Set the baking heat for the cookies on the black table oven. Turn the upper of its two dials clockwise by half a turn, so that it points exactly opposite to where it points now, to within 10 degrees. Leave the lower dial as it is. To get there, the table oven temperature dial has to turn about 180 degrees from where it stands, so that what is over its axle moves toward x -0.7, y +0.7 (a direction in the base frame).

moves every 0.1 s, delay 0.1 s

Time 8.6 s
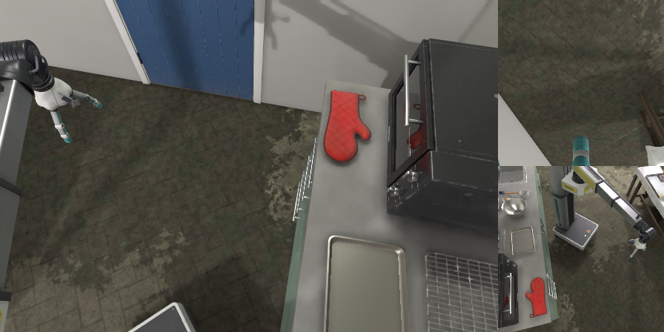C564 R362696389500600500416500446142t500418647i571541647m429541647e366635364

hold
R502500499t500504500i497498500m503498500
R506500498501501499500t500507500i494497500m506497500
R514500496501503497500t500510500i492495500m508495500
R522500493502505495500t500510500i491495500m509495500
R532499490503506493500t500508500i491495500m509495500
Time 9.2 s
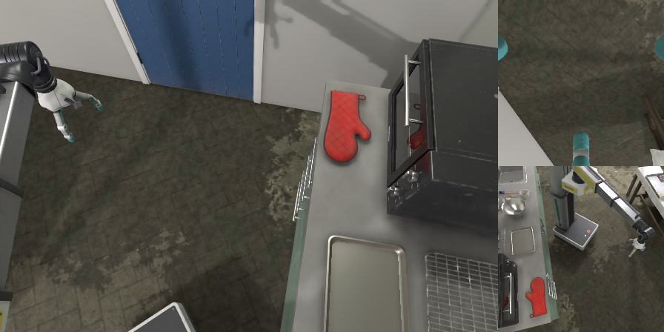C564 R366696388503600501414503448129t500428647i563536647m437536647e368635363

R541498487504508491500t500506500i491495500m509495500
R549497485505510490500t500505500i491495500m509495500
R554496483505511489500t500506500i491495500m509495500
R556494482506511488500t500507500i491495500m509495500
R556493483506511488500t500507500i491494500m509494500
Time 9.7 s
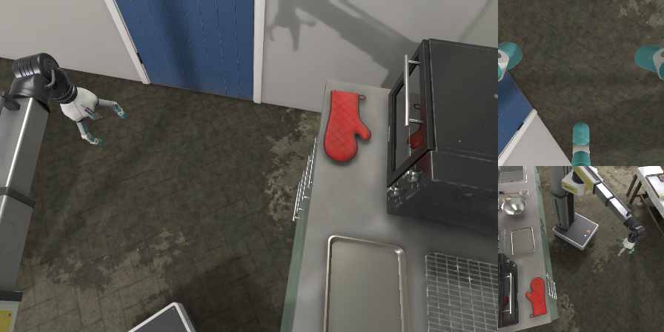C564 R391695380521598507409522464101t500438647i549528647m451528647e379635352

R557492483506511488500t500508500i491494500m510494500
R557491483506511488500t500508500i490494500m510494500
R557489483506510487500t500508500i490495500m510494500
R556488483506510487500t500508500i490494500m510495500
R556487483506511488500t500509500i495497500m505497500
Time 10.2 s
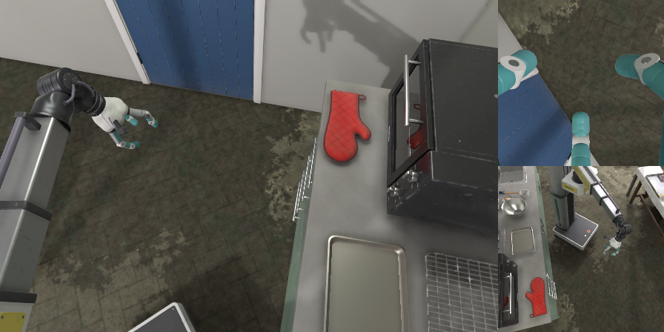C564 R422690372543589512412545486070t500451647i535520647m465520647e394635340

R557486483506511488500t500510499i495497499m505498499
R557485483506510487500t500510499
R557483483506510487500t500505500m502499500
R556482483506510488500t500504500i499500500
R556481483506510488500i496498499m503498499
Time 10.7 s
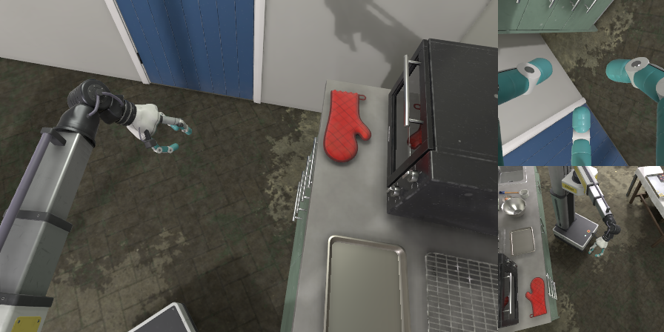C564 R452681363564576511423563508052t500464646i529516646m471517647e409635331

R557481484506510487500t500509498i488493497m512493496
R557480484505509487500t500501500i500500501m500499500
R557479483505509487500t500500501i504502501m496502501
R557478483505509487500
R557478483505509487500
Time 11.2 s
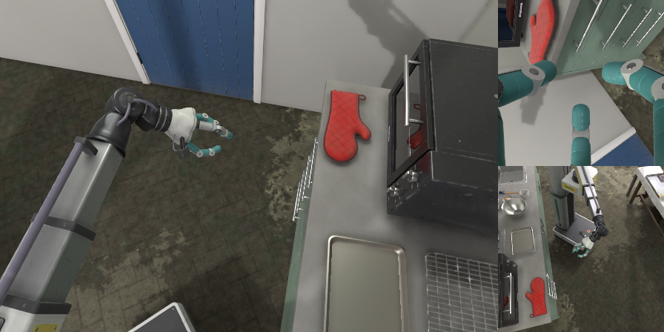C564 R483671354581559505442577527047t500467647i527515646m473515646e427635326

R557478484505509487500
R557477484504509487500
R557476484504508487500
R557476484504507487500
R557475483503507487500
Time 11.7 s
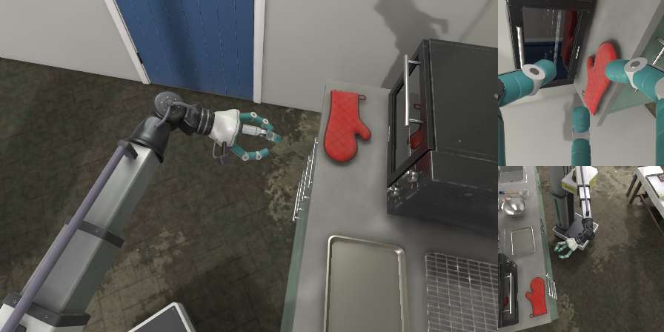C564 R514659345592539496466585541049t500467647i528516646m472516646e447635324

R557475483503507487500
R557475484503507487500
R557475484502507487500
R556475484501506487500
R552477485501505488500
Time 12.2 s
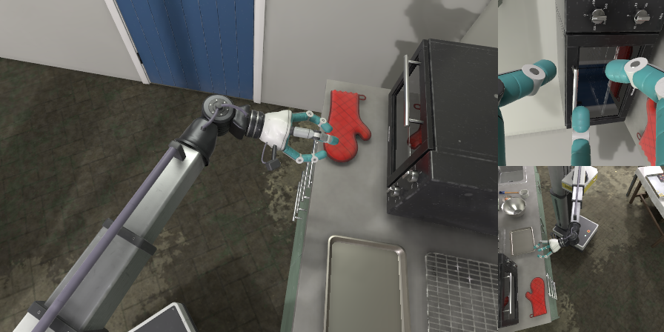C564 R545645336597518485491587548049t500467647i528516646m472516646e471635323

R546480486501504490500
R537483489501504491500
R529486491500503493500
R521490494500502495500
R514494496500501497500
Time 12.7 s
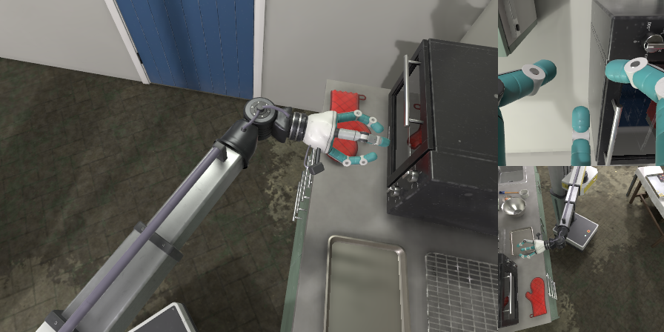C564 R567636329598502479509587549049t500467647i528516646m472516646e493635322

R507496498
R502498499500500499500
hold
hold
R500501501
R500504501e500504501
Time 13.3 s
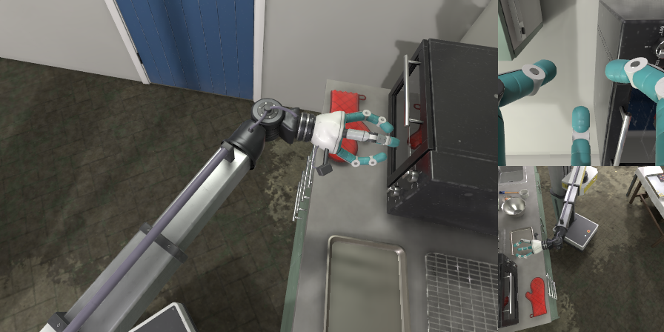C564 R569635329598500478511586549049t500467647i528516646m472516646e494635321

R500511500e500511500
R500519500e500518500
R500525500e500522500
R500529500e500523500
R499528500e500523500
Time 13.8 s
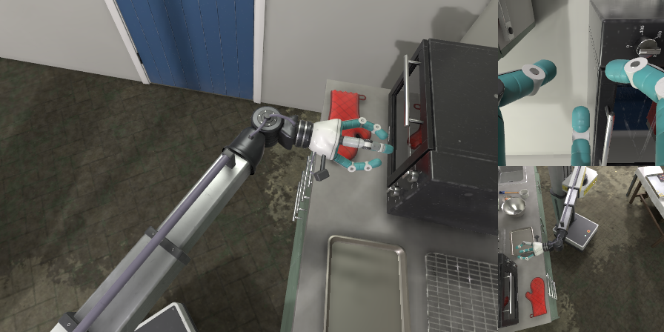C564 R569645329598501478510586549049t500467647i528516646m472516646e494644321

R500526500e500523500
R500526500e500522500
R500525500e500522500
R500525500e500522500
R500525500e500522500
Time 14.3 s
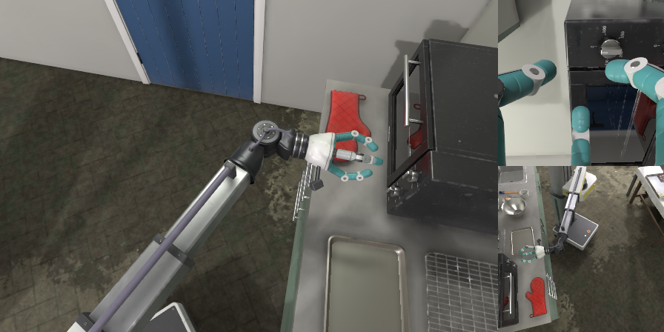C564 R569656329598502478509586549049t500467647i528516646m472516646e494654321

R500524500e500522500
R500521500e500522500
R500515500e500518500
hold
hold
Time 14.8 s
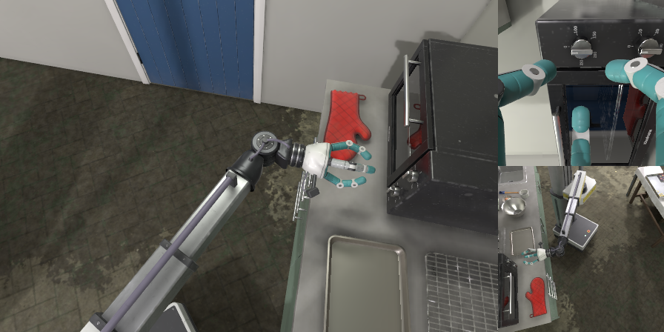C564 R569666329598500478511586549049t500467647i528516646m472516646e494666321

hold
hold
hold
R506500499t500502499i498499500m502499500
R514500497t500505499i495497499m505497499
R524501496t500502500i499500500m501500500
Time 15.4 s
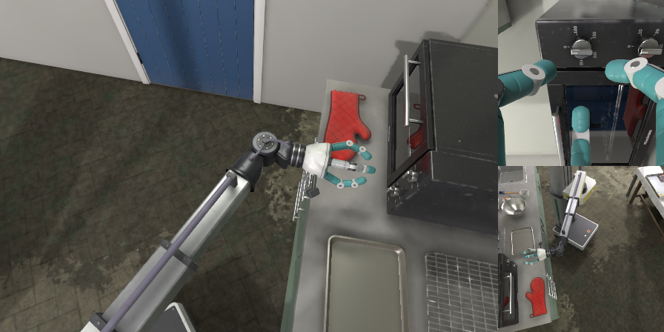C564 R570666329598500478511586549047t500468646i527516646m472516646e497666321

R531501495t500502499i497498499m503498499
R534501494t500499501i501501501m499500501
R533500494500500500500
R528500494m499501501
R523500495
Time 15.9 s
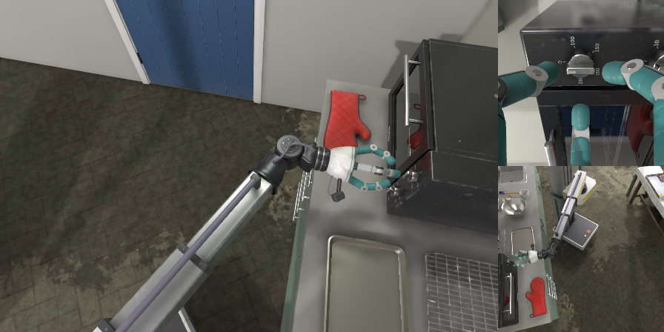C564 R585667326598501478510586549044t500470647i526515647m474515646e509666320

R517500496
R512500497
R507500499
R504500499
R502500499
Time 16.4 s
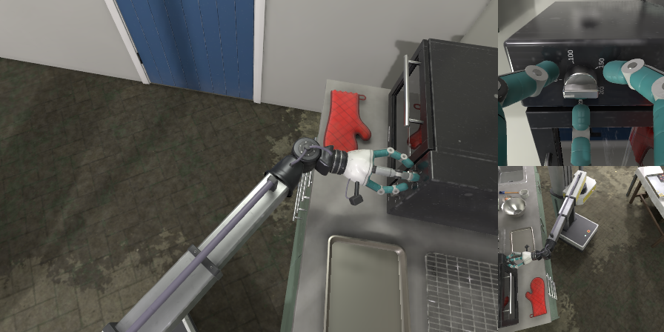C564 R593667324598501478510587549045t500470647i526515647m474515647e517666319

Rt500503500i498499500m502499500
Rt500507500i495497500m505497500
R500500500t500510500i492495500m508496500
Rt500511500i491494500m509495500
Rt500507500i495497500m505497500
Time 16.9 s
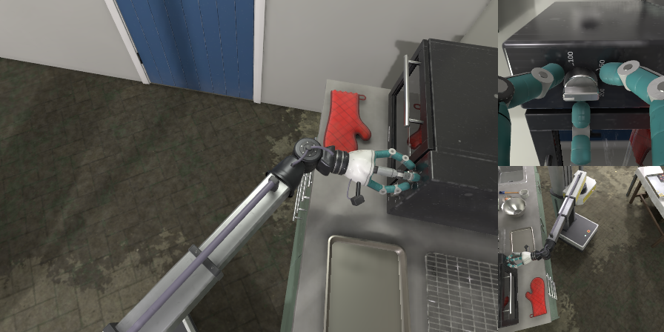C564 R594667324598501478510587549034t500476647i522513647m478513647e518666318

Rt500501499i495497499m500499499
Rt500509495i490495495m510494495
Rt500521489i477487486m524486486
Rt500525487i473485482m529483482
Rt500526486i472484480m530482480
hold
Rt500528484i469482477m533480476
Rt500529483i468481475m534480474
Rt500533479i464479469m538477468
R500501500504500499500m538477469
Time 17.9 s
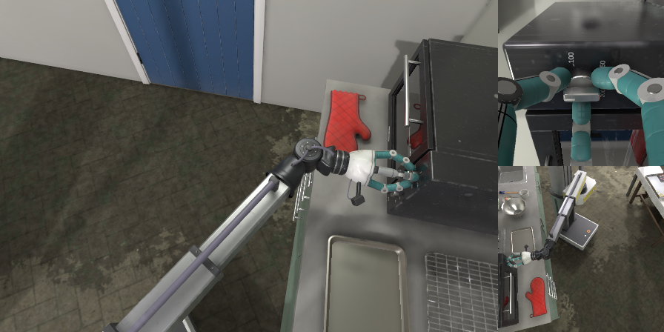C564 R594666324598501478510586549023t500482647i517510646m482511646e518666318

R500501500508500498500t500532479i464479470
R499501500516500497500m537477469
R499501500524500495500
R499501500534501493500t500532480i463482470m535477470
R499501500540501491500
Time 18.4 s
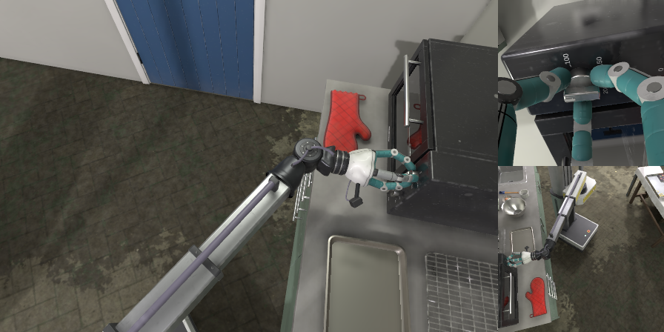C564 R594666324598501479514573567023t500482646i518508646m483512646e518666318

R499501501544501491500
R499501501546500490500
R500501501546500490500
R500501501546500490500
R500501501546501490500
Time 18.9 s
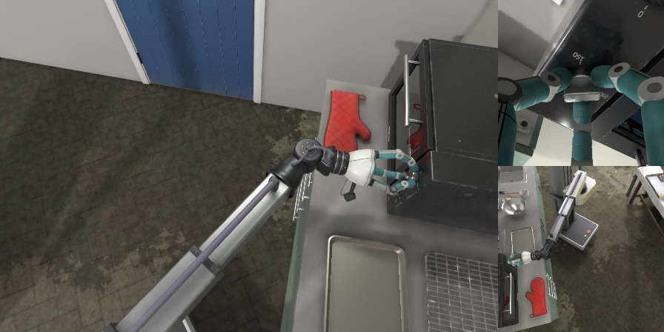C564 R594667324598501478522502598023t500482646i517508646m483511646e518666318

R500501501546501490500
R500501501545500490500
R500501502545500490500i462482470m534476470
R500500502546500490500
R500500502546500490500
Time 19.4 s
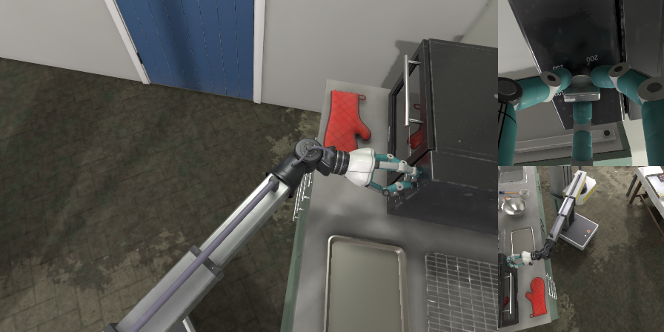C564 R594667324598501479515427566023t500482646i517508646m483511646e518666318

R500500501545500490500
R500500501545501490500
R500500501543501491500
R499500501539500491500
R499499501532500493500
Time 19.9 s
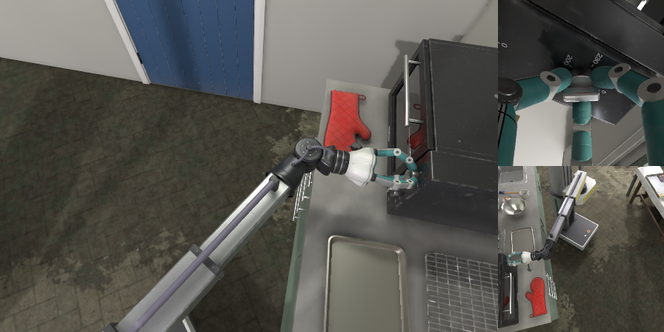C564 R594667325598501479499400491023t500482646i517509646m482511646e518666319

R499500501525500494500
R499500501517500496500
R499500501510500498500
R499500501505500499500
hold
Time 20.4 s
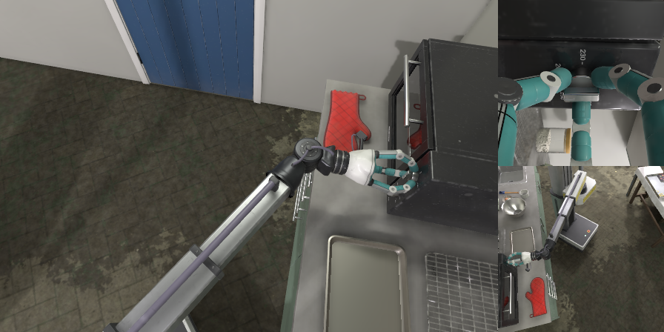C564 R594667325598501479490413451023t500482646i517509646m482511646e518666318

hold
Rt500525487i470486480m528481480
Rt500509496i489495495m511493495
Rt500499500i500499500m501500500
R500500500i501500500m500500499
R500500500m500500499
Rt500500499i500500499
Rt500497500i502501500m499500500
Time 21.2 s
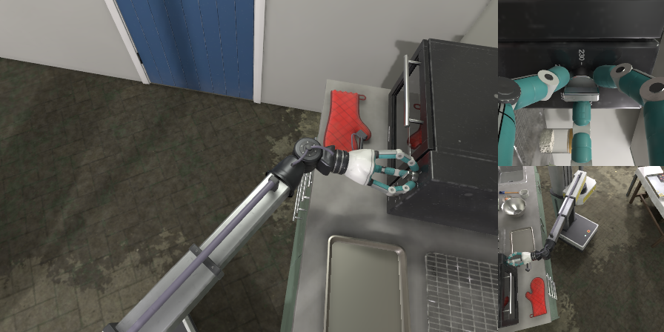C564 R594667325598501479490414451028t500480647i519510647m480513647e518666319

Rt500494500i504502500m497501500
Rt500495500m497501500
Rt500498500i502501500
R499500500t500499500i501501500
R497500500t500496500i504503500m497502500
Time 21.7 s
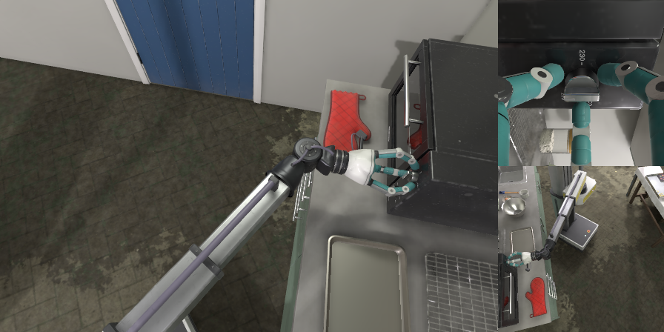C564 R594667325598501479490414451036t500474647i522512647m477514647e518666319

R493500501t500492500i507504500m494503500
R486499503t500490500i509505500m491505500
R478499505t500489500i510506500m490505500
R469500507t500489500i510506500m490506500
R464500508t500489500i510506500m490506500
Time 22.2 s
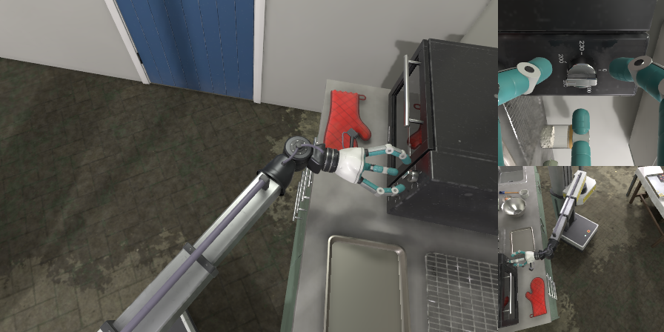C564 R587667326598501479490414451061t500461647i533519647m467519647e512666319

R464500508
R467500507
R476500505
R485500503
R494500501
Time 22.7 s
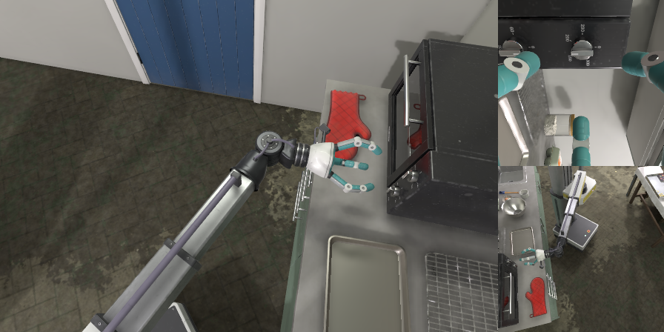C564 R571667330598501479490414451079t500453647i541523647m459524647e497666322

hold
hold
hold
hold
hold
